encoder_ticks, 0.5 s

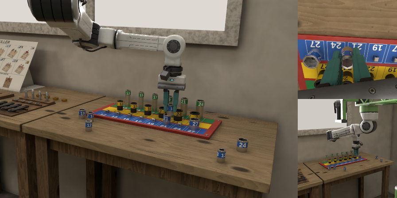R joints -31 76 96 104 -75 -88 -88, 717 -171 77, 0 0 -100, -24 97 0, 22. Torso joints 481. Base. Camera -248 -522 356, 88 40 -24, 42 -91 4
1695,2909,3142,3234,1197,1050,1045,22,481,0,0,2048

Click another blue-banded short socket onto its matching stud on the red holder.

1502,2939,3159,3254,1174,1068,1222,0,481,0,0,2048
